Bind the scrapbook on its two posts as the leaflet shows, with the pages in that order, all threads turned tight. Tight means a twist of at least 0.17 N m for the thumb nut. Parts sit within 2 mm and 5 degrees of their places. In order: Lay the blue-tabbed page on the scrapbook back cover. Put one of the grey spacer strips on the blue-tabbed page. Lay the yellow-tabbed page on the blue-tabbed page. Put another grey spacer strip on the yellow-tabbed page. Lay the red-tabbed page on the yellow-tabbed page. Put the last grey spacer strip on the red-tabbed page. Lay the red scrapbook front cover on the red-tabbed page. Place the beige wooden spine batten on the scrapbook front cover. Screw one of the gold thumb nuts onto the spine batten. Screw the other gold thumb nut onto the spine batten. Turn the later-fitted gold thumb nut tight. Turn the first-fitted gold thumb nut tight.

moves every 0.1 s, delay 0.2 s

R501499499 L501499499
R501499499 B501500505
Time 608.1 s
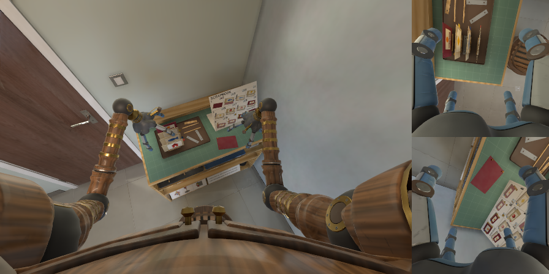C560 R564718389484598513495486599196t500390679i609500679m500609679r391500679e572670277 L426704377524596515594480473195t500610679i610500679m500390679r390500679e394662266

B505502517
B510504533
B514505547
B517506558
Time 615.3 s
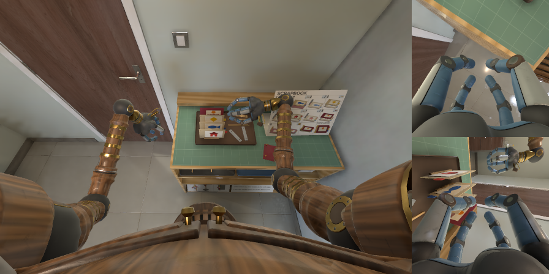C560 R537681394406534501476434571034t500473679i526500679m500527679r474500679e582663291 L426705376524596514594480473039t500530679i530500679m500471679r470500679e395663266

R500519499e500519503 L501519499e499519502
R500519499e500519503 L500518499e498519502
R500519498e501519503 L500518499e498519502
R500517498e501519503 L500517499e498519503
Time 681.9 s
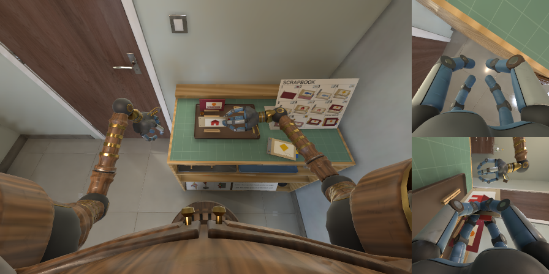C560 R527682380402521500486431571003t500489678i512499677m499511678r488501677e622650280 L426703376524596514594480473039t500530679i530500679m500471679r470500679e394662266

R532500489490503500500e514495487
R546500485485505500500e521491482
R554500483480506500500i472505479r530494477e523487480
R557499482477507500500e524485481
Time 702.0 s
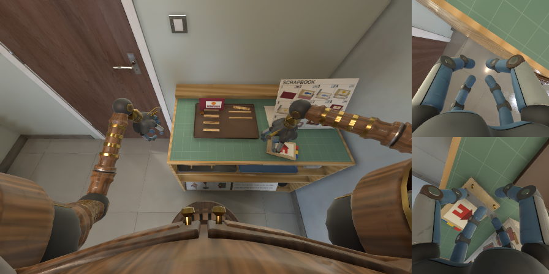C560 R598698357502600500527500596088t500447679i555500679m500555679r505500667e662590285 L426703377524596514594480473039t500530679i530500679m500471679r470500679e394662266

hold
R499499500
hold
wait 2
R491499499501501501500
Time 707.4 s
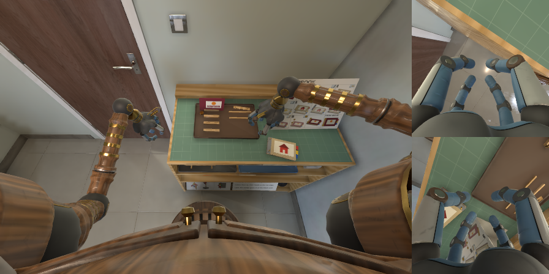C560 R571679376487599506518496598060t500461679i541500679m500540679r473500679e655589301 L426704376524596514594480474039t500530679i530500679m500471679r470500679e394662266

R465487532512484521500i494500499m500493499e491529497
R465489531512484521500i494500499m500496499
R465489531512485521500t500504498i495500498m500494497r505500498
R466491531513485522500t500501500i498500500m500499500r500500501
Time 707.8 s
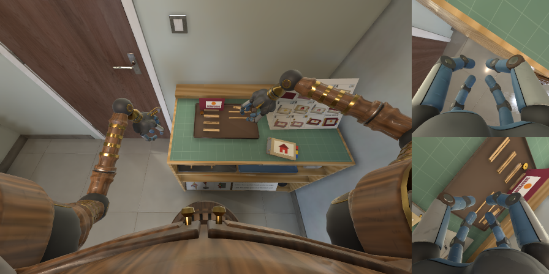C560 R554673391456589514497483599036t500472679i529500679m500528679r473500679e651601301 L426703376524596514594480473039t500530679i530500679m500471679r470500679e394662266

R466493531513484522500r499500500
R464496532512485521500r498500501
R463499534512485520500r499500500
R463504534511486519500e450529530
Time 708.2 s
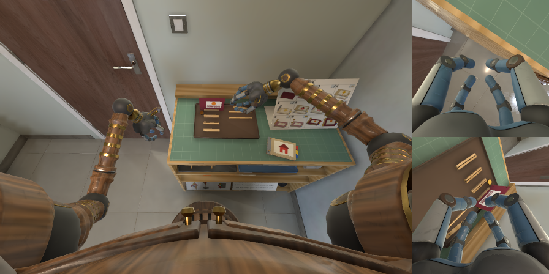C560 R538669405427568513482464591033t500474679i527500679m500526679r474500679e638618306 L426703376524596514594480473039t500530679i530500679m500471679r470500679e394662266

R465509531510488517500e448521533
R468512527509490515500e447515533
R473516522507492512500e450508531
R480516516505495508500
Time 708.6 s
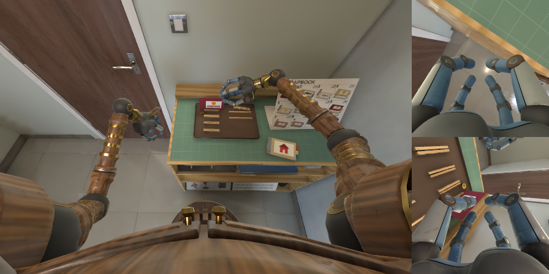C560 R522670419410544503476445580033t500473679i527500679m500526679r473500679e616627320 L426703376524596514594480474039t500530679i530500679m500471679r470500679e394662266

R490509508503498504500
hold
hold
hold
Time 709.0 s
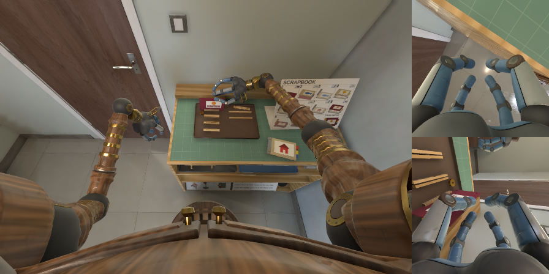C560 R515675425406534499477438575033t500473679i527500679m500526679r473500679e605628326 L426703376524596514594480474039t500530679i530500679m500471679r470500679e394662265

hold
hold
hold
R500500498
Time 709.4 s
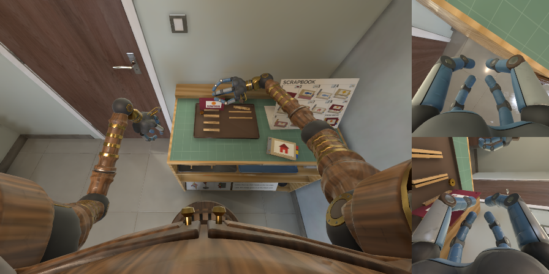C560 R515675425406534499477438575033t500473679i527500679m500526679r473500679e605628326 L426703376524596514594480473039t500530679i530500679m500471679r470500679e394662266

hold
hold
R501510498
R501521497
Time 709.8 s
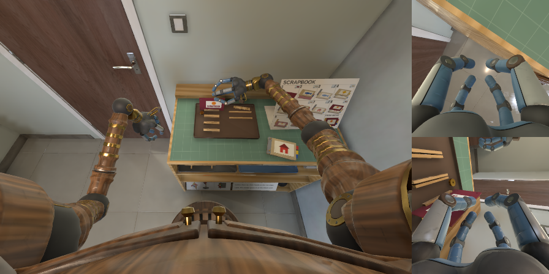C560 R515675425406534499477438575033t500473679i527500679m500526679r473500679e605628326 L426703376524596514594480473039t500530679i530500679m500471679r470500679e394662266

R500524497
R500521498
R500517498
R500513498
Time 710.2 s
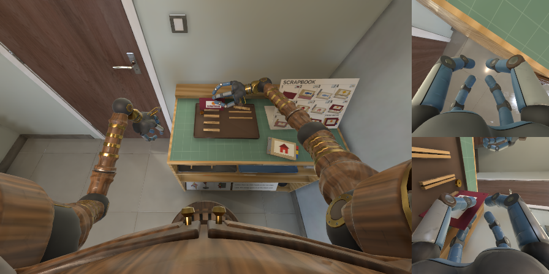C560 R515684425406534499477438575033t500473679i527500679m500526679r473500679e601631326 L426703376524596514594480474039t500530679i530500679m500471679r470500679e394662266

R500506498
hold
R501499499
hold
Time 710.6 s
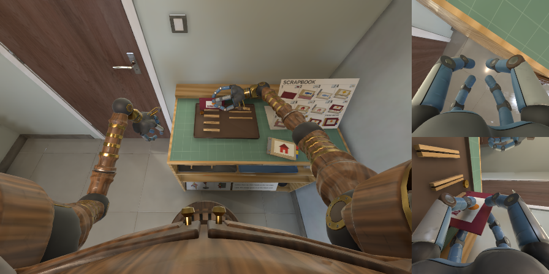C560 R515688424406534499477438575033t500473679i527500679m500526679r473500679e599631326 L426703376524596514594480473039t500530679i530500679m500471679r470500679e394662266

Rt500503500i498500500m500497500r503500500
Rt500505500i495500500m500495500r505500500
Rt500506500m500495500
Rt500506500i495500500m500495500r505500500
Rt500506500i495500500m500495500r505500500
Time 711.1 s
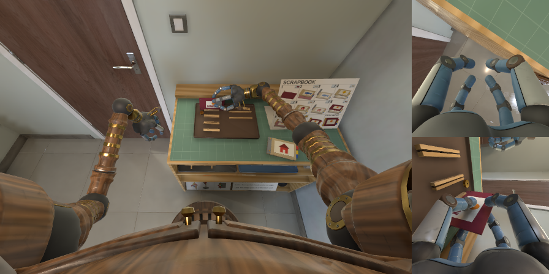C560 R516689424406534499477438575027t500477679i524500679m500523679r477500679e598631327 L426703376524596514594480473039t500530679i530500679m500471679r470500679e394662266

Rt500506500i495500500m500495500r505500500
Rt500506500i495500500m500494500r506500500
Rt500506500i495500500m500494500r506500500
Rt500506500i495500500m500494500r506500500
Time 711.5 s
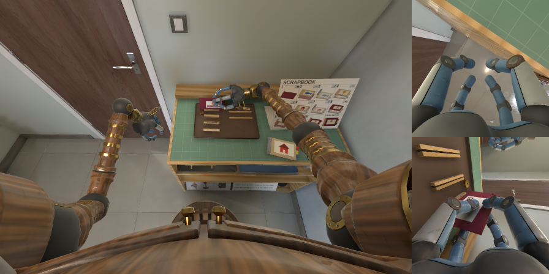C560 R516689424406534499477438575014t500485679i519500679m500518679r482500679e599631327 L426703376524596514594480473039t500530679i530500679m500471679r470500679e394662266

Rt500501499i494500500m500498499r501500499
Ri494500500
Ri494500499
Rt500512494i487500492m501485492r515500492
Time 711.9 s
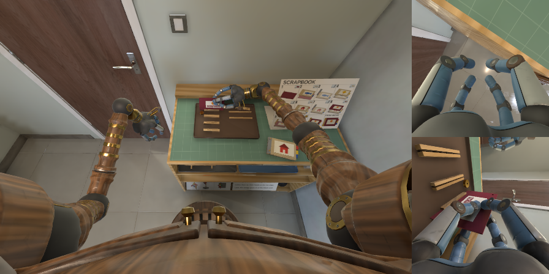C560 R516689424406534499477438575008t500487680i514500680m500515680r485500680e599631327 L426703376524596514594480473039t500530679i530500679m500471679r470500679e394662266

Rt500521488i475501482m501472483r529499483
Rt500527482i466501472m501463473r537499474
Rr534499475
Ri467500474m501465474
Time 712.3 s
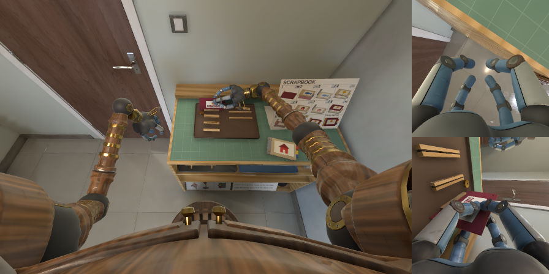C560 R516689424406534499477438575003t500490679i510500678m499512678r488501678e599631327 L426703376524596514594480473039t500530679i530500679m500471679r470500679e394662266

hold
R500498499r533498476
R500493499
R500487499e504493503
R501481499
R500477498
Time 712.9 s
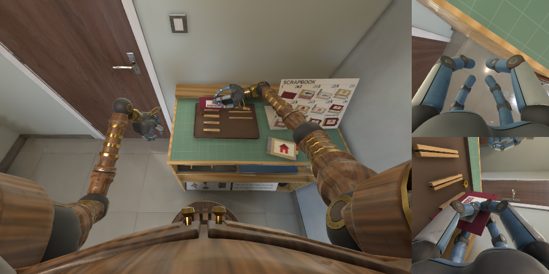C560 R516686425406534500477438575002t500490678i510500678m499512678r488501678e600631326 L426703376525596514594480473039t500530679i530500679m500471679r470500679e394662266

R500477498
R500479499
R500487499
Rt500526482i467501474m501466475
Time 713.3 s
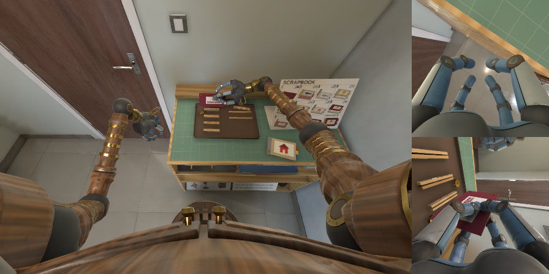C560 R515677425406534500477438575002t500490678i510500678m499512678r488501678e605629325 L426703376524596514594480473039t500530679i530500679m500471679r470500679e394662266

hold
hold
R503496483497501500500
R507492466492502500500e526510474
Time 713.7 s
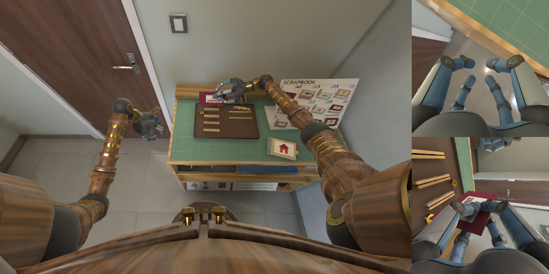C560 R515676425406534499477438575002t500490678i510500678m499512678r488501678e605629325 L426703376524596514594480474039t500530679i530500679m500471679r470500679e394662266

R517490455489503500500e535511465
R526491450486504500500m502466475r532497477e536510460
R535493452483505500500e534507459
R541496457481505499500e531502463
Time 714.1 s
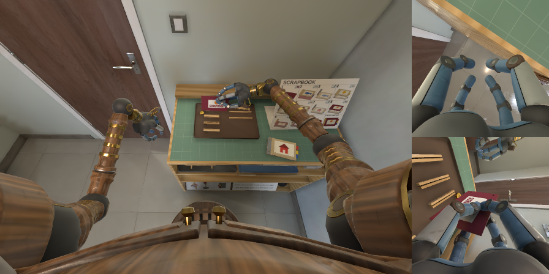C560 R522673407406535500481451585002t500490678i510500678m499512678r488501678e620634309 L426703376525596514594480473039t500530679i530500679m500471679r470500679e394662266

R546499462480504499500e527498468
R550500466479504500500e525495472
R553502470479505500500e523492475
R554504473478505499500e521489479
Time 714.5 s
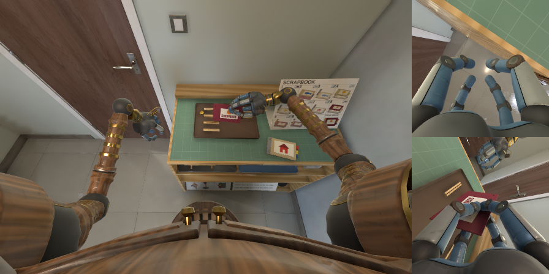C560 R542672391407536498489478597002t500490678i510500678m499512678r488501678e633635292 L426703376524596514594480473039t500530679i530500679m500471679r470500679e394662266

R555504475478505499500e520487484
R555506477478505499500e518486487
R556507480478505499500e516485491
R556508481478505499500e514484495
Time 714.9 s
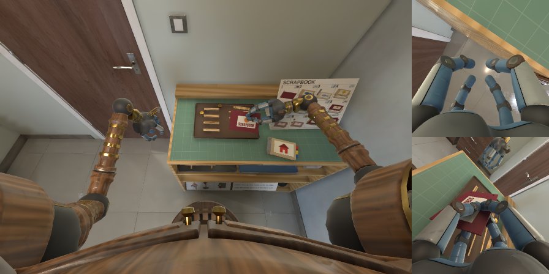C560 R565674380407536495499510599002t500490678i510500678m499512678r488501678e643630281 L426703376524596514594480473039t500530679i530500679m500471679r470500679e394662266

R557509482478506498500e513484497
R556510482478506498500e511485500
R556511482479505499500e508486504
R556512482480505499500t499527481i467502473m502467476r532496477e507486508
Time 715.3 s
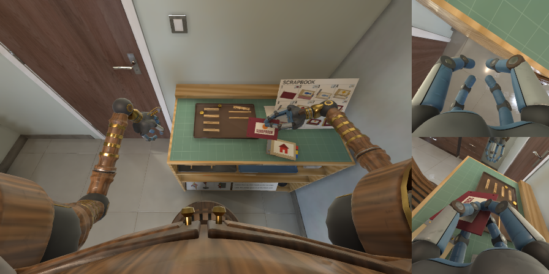C560 R590679373407535493509542590002t500490678i510500678m499512678r488501678e648624277 L426703376524596514594480473039t500530679i530500679m500471679r470500679e394662266

R555514482481505498500e504488511
R553516481482505498500e501491514
R546517479485504499500e499494515
R537518479487503499500
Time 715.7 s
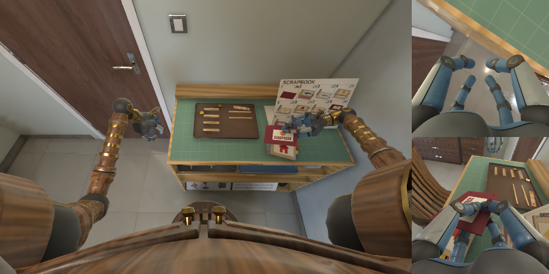C560 R614685365406534491517565574002t500490678i510500678m499512678r488501678e650620280 L426703377524596514594480473039t500530679i530500679m500471679r470500679e394662266

R524516480491502498500
R512513483494501499500
R504507489497500499500
Rt499527481r531495478
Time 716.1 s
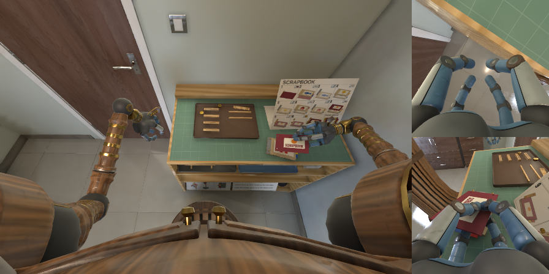C560 R626693357406533490520575563002t500490678i510500678m499512678r488501678e649620281 L426703376524596514594480473039t500530679i530500679m500471679r470500679e393662266

hold
hold
hold
hold
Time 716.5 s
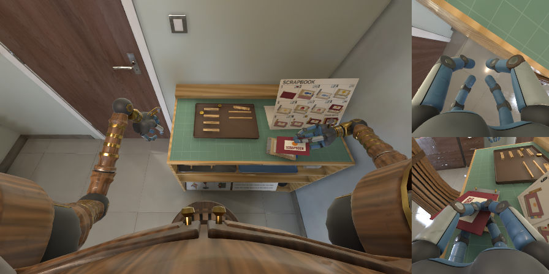C560 R626693356406534489520575562002t500490678i510500678m499512678r488501678e650620281 L426703377524596514594480474039t500530679i530500679m500471679r470500679e393662266

hold
R499498499
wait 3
R489500501499500500500
R479501503
R475502504
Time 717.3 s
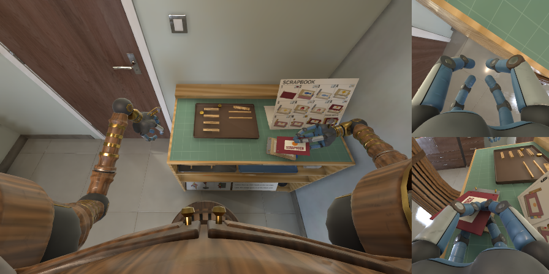C560 R624693357406534489520576562002t500490678i510500678m499512678r488501678e649621281 L426703377524596514594480473039t500530679i530500679m500471679r470500679e393662266

R477501504500501500500t499528480i467503473m503467476e499504499
R486501503
R496502500
R499503499t499527480m503468477r530494479
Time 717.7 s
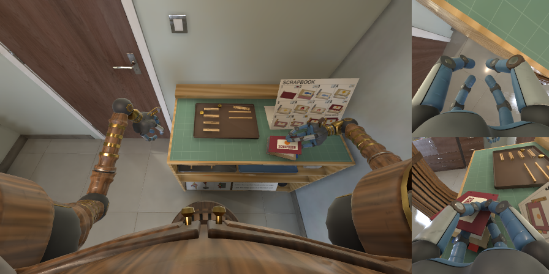C560 R616695359406534489520576561002t500491678i510500678m499512678r488502678e649622279 L426703377524596514594480473039t500530679i530500679m500471679r470500679e394662266

R499503499
R499502499500500500500
R499502499
R499503499
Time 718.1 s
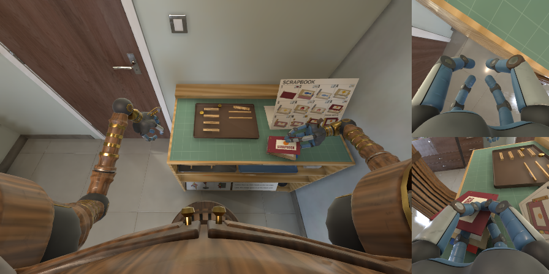C560 R616696359406533490520576561002t500491678i510500678m499512678r488501678e648623280 L426703376524596514594480473039t500530679i530500679m500471679r470500679e393662266

R499503499
R498502499
hold
Rt499528480m503467477
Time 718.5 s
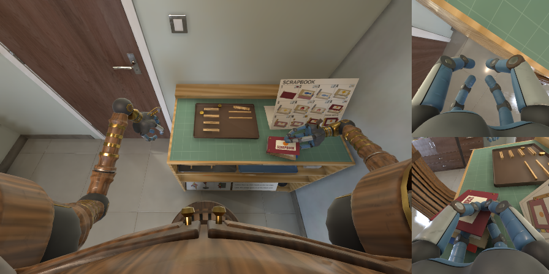C560 R616698359406533489520576561002t500491678i510500678m499512679r488502678e647624281 L426703376524596514594480473039t500530679i530500679m500471679r470500679e393662266

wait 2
R499499500500499500500
R500499501500498500500
R500498501500498500500
R499498500500498499500
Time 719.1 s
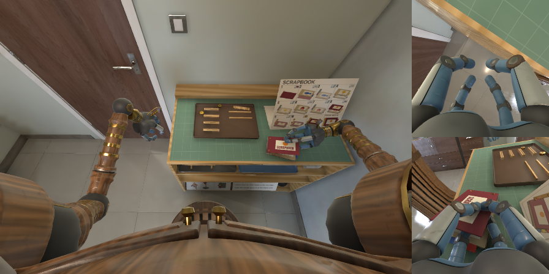C560 R616698359406533488519577561002t500491678i510501678m499512679r488502678e647624283 L426703377524596514594480473039t500530679i530500679m500471679r470500679e393662266

R499499500
R499499499
R499499498500501500500
R499499497500502500500t499528479m504467476r530493479
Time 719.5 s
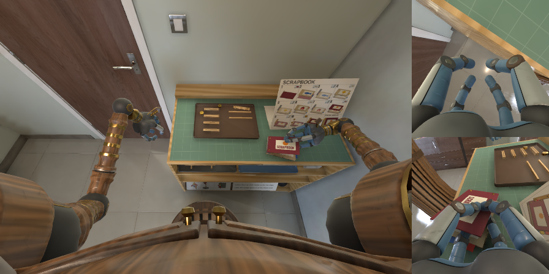C560 R616698359407534486519576562002t500491678i510501678m499512679r488502678e646623284 L426703376524596514594480473039t500530679i530500679m500471679r470500679e394662266

R498498496500503500500
R498498495500504500500
R498499496500503500500
R498499497500502500500
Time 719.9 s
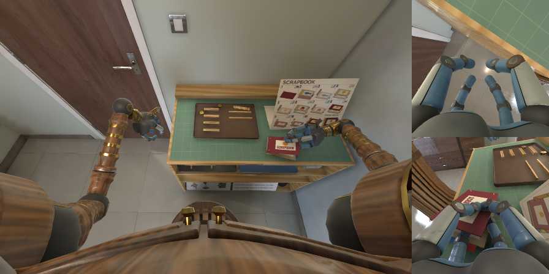C560 R615698358406534490521577561002t500491678i510501678m499512679r488502678e648624279 L426703376524596514594480473039t500530679i530500679m500471679r470500679e394662266

hold
hold
R500498501500499500500
R500498502500497500500
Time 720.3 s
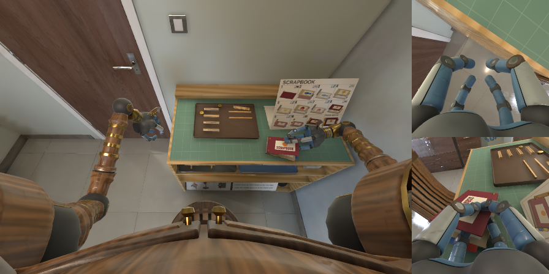C560 R615698358406534492522577560002t500491678i510501678m499512679r488502678e648625278 L426703377524596514594480473039t500530679i530500679m500471679r470500679e393662266

Rt499528479
R499499500t499528479
Rt499528479i467503474r530493480
Rt499528479
